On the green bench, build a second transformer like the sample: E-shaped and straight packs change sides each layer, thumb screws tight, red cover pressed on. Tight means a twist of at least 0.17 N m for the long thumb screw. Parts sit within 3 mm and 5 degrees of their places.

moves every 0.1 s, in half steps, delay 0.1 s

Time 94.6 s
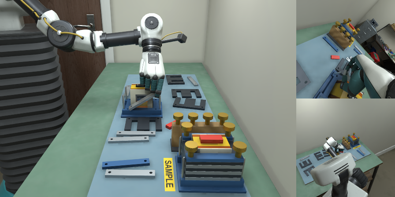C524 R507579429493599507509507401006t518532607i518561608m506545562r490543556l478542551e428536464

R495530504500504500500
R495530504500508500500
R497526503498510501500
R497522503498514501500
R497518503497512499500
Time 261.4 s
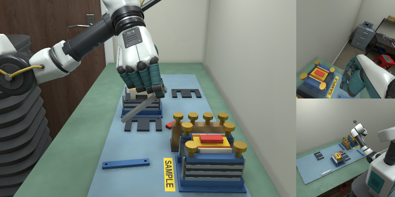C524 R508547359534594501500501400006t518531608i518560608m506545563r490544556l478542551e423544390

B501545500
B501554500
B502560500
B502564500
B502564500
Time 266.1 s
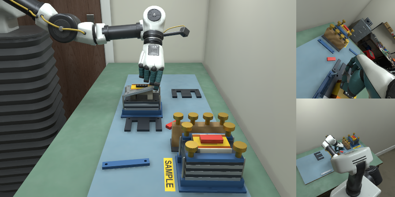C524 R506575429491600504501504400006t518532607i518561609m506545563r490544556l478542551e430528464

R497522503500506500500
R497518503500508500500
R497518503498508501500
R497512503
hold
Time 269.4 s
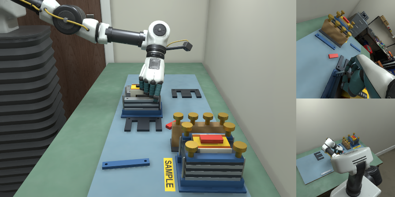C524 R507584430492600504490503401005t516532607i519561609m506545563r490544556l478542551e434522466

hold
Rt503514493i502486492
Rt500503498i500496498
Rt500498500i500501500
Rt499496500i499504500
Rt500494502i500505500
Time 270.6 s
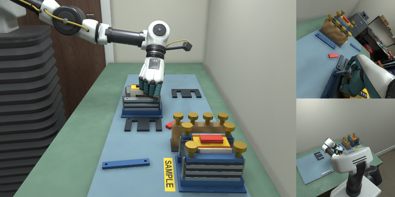C524 R507583430492600504490503401013t516527607i519567609m506545563r490544556l478542551e433523466

R498476501t501500500i499500499m500499507r500496504l501498505
Rm500498507r500499505l500499503
Rm500500506r500497505l501498506
R496496501i500499500m500500505r500500506
hold
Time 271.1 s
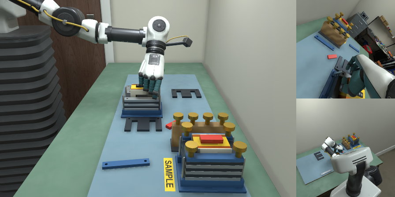C524 R507580430492600504490503401012t517527607i518567608m506543570r490541561l478540555e433523465

Rl500500502
Rt500498500i499502500m500500501r500500502
R496478501t500492501i499509500l500500501
R496456501
R484450478499496498500t499494500
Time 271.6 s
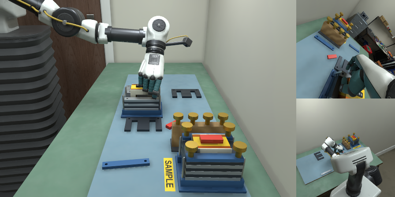C524 R506578430492600504490503401019t517523607i517571608m506543574r490540566l479539559e432524465

R463464445499490498500t499498499
R446480415499486498500
R439488401499484496500
R435494398499482496500
R436496400499482496500
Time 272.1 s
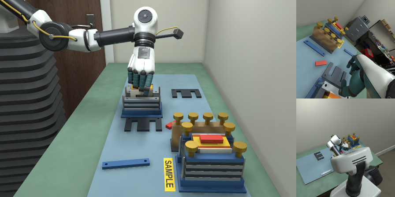C524 R498572416493600503498503400024t516519607i517575608m506543574r490540566l479539559e423536454

R443498412499484496500
R453502430499488498500
R472504457499492498500
R487500481
hold
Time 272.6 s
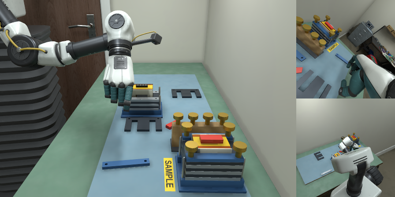C524 R486573396496600501510502401024t516519607i517575608m506543574r490540566l479539559e408543435

hold
hold
B500500501
B498498505
B495494513
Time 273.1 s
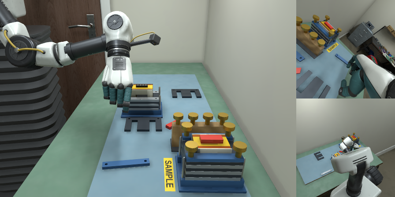C524 R486573395496600501511502401024t516519607i517575608m506543574r490540566l479539559e407543435

B493490522
B490486530
B487483537
B485479545
B483476552
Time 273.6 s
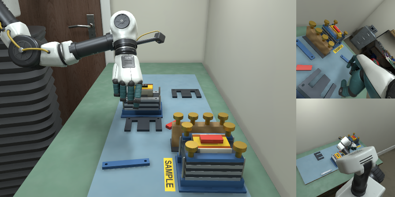C524 R492573401496600501520502402024t516519607i517575608m506543574r490540566l479539559e410543433

B481473558
B480471564
B478468570
B477465575
B475463578
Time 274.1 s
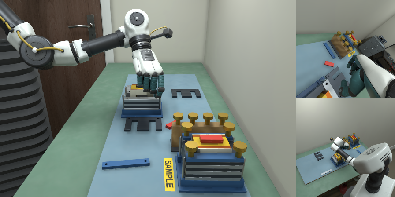C524 R506573419496600500541502409024t516519607i517575608m506543574r490540566l479539559e419543432

B475463579
B474462583
B474461584
B474461582
B475462582
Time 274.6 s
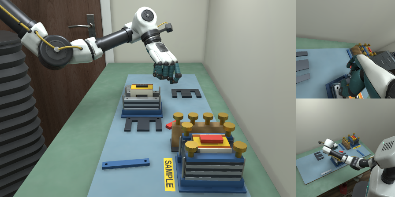C524 R517573447496600499567502425024t516519607i517575608m506543574r490540566l479539559e430543433

B475462581
B476463578
B476465575
B477467571
B479470567
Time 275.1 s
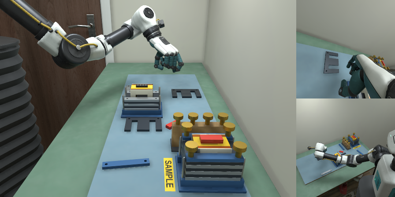C524 R519573478497600497587502451024t516519607i517575608m506543574r490540566l479539559e442543438

B481472561
B483475554
B485478547
B487482541
B489486533
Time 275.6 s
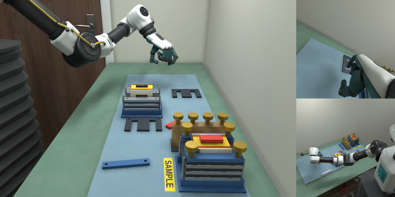C524 R516573497497600497595502468024t516519607i517575608m506543574r490540566l479539559e447543443

B491489525
B494492516
B497496508
hold
hold
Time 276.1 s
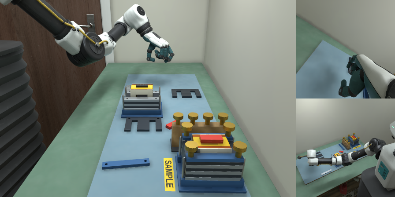C524 R513573505497600497597502476024t516519607i517575608m506543574r490540566l479539559e449543445

hold
hold
hold
R519510476502496499500
R540526452502490499500
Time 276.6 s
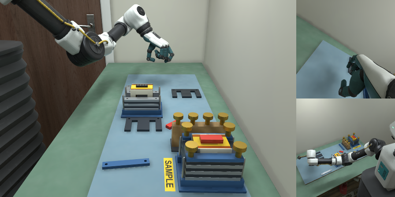C524 R513573505497600497597502476024t516519607i517575608m506543574r490540566l479539559e449543445

R560540429502486499500
R568544422503484497500
R570546417503484497500
R566546419504484499500
R558540426504484499500
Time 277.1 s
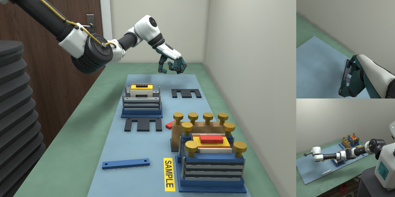C524 R527583489499600498599501487024t516519607i517575608m506543574r490540566l479539559e460543425

R551536437504486499500
R536530453
R523528468502496499500
R510516486
R502506495499498498500
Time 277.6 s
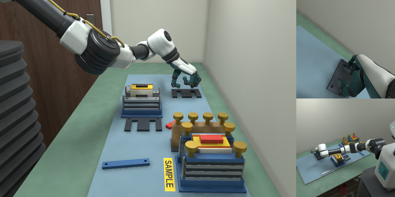C524 R539593476499600500600501497024t516519607i517575608m506543574r490540566l479539559e466537410

hold
hold
hold
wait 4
R497496503
hold
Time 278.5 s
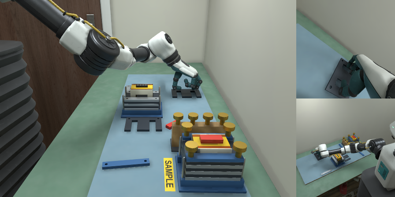C524 R539594475500600500600500497024t516519607i517575608m506543574r490540566l479539559e466538410

hold
hold
R496504499
R494514502
R496522501
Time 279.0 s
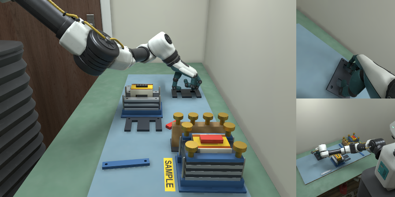C524 R539595475500600500600500497024t516519607i517575608m506543574r490540566l479539559e466538410

R498522501
hold
R495508498t501499500
R497508497t502510501i500494500
hold
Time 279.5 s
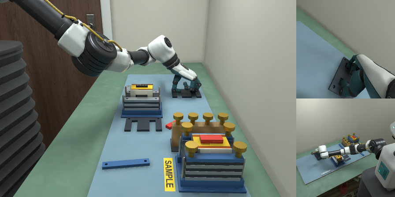C524 R539598476500600500600500498024t515520606i517575608m506543574r490540566l479539559e464540412

R497508499500500500500
Rt501501499i501497498
Ri501494497m500500498r500500498l500500499
Rm500500497r500500497l500501498
Rt501505499i501493498m500500497l501500497
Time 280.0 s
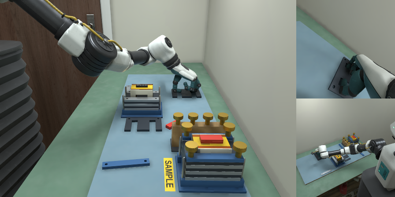C524 R539598476499600501600501498020t516522606i517571607m506543573r490540565l478539559e464539412

Rt501506499i501492498m500500497r500500497l501500497
Rt501507499l500500498
Rt501507498i501491497m500500498r499501498
Rt501508498m500501498r499501498l500501499
hold
Rt501509497i502489496m500500498l500501499
hold
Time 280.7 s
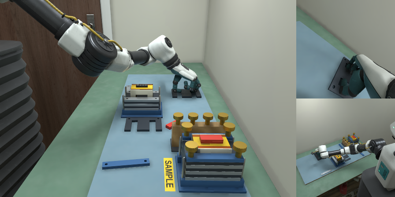C524 R539598476499600501600501498020t516522606i517571608m506544567r490541560l478541554e464539412

Rt501511497i502488496m500500499r500501499l500500499
hold
Rt501512496i502487495m500501499r500501498l501500499
hold
Rt502513496i503486495m500500499
hold
Rt502515496i503485494m500500499r500500499l500501499
hold
Rt501516495i502484493m500500498r500501498
hold
Rt501517494i502483492l500500499
R494496500
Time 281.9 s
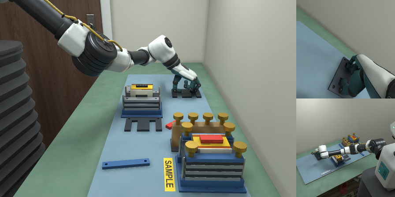C524 R539598476500600500600500498020t517522606i518570608m506544564r490543557l478542552e464539412

R494476500
R473462501
R442454504
R407462502t501518493i503482492m500501499r500500499
R391476504
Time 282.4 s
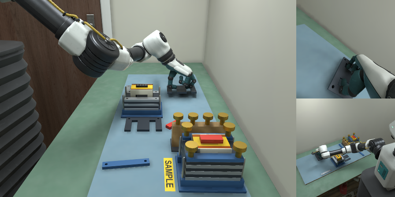C524 R532592476500600500600500498020t516522607i517570608m506544564r490543557l478542551e466538407

R384488504
R385496506498502501500
R394498507
R405502507
R429512504
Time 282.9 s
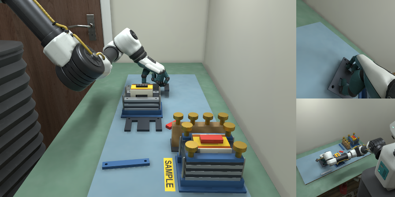C524 R505591477500600500600500497020t516522607i517570608m506545563r490543556l478541551e456545400

R456526503
R481526500
R494514500
hold
hold
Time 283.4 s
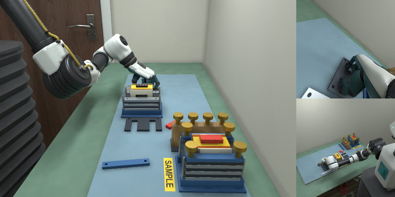C524 R498597478500600500600500497020t516522607i517570608m506545563r490543556l478541551e447552401

hold
R498496501
R498500501
R498502501
R498504501502498499500
R498504501
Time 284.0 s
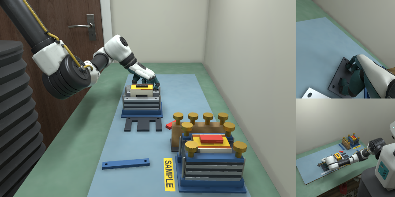C524 R498597478500600500600500497020t516522607i517570609m506545563r490543556l478541551e447552402

R498494501500500500500
hold
hold
hold
hold
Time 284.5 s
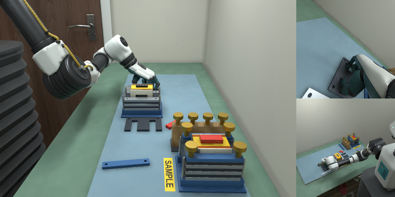C524 R498597478500600500600500497020t516522607i517570609m506545563r490543556l478541551e447552401

hold
R497498499t501516494i503485493
Rt500507498i501493498
Rt500499500i500501500
Rt499497500i499503500
Rt498495501i499505500
Rt499497500
Rt500498500m500499502r500499502l500500501
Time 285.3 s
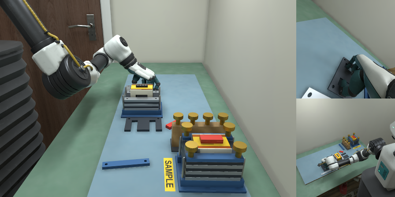C524 R498597478500600500600500497025t515519607i516574609m506545563r490543556l478541551e447552401

hold
R498496501i500501500
R498484501l500499501
R498470501t501500500
R498472501i500500499m500500504r500499502l500500501
